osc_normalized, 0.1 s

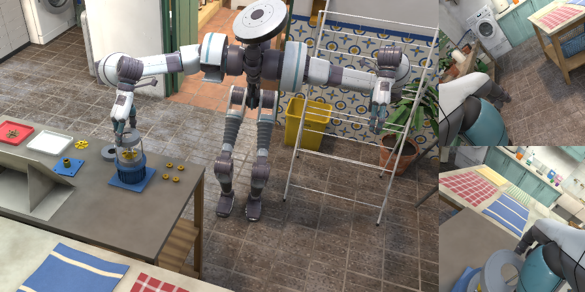R 706 -419 231, 0 0 -100, 99 -16 0, 61, tips 21 2 153, 21 111 155, 9 56 79. L 416 527 258, 0 0 -100, -100 0 0, 119, tips 21 14 152, 30 -130 154, 6 -130 154. Base. Camera 1956 128 1253, -77 -11 -63, -17 98 4

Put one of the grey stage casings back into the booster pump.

[0.000, -0.002, -0.016, 0.000, 0.000, 0.000, 0.23, 0.000, 0.000, 0.000, 0.000, 0.000, 0.000, 0.000, 0.000, 0.000, 0.000, 0.000, 0.000, 0.000, 0.000, 0.000, -1.00, 0.000, 0.000, 0.000, 0.000, 0.000, 0.000, 0.000, 0.000, 0.000, 0.000, 0.000, 0.000]
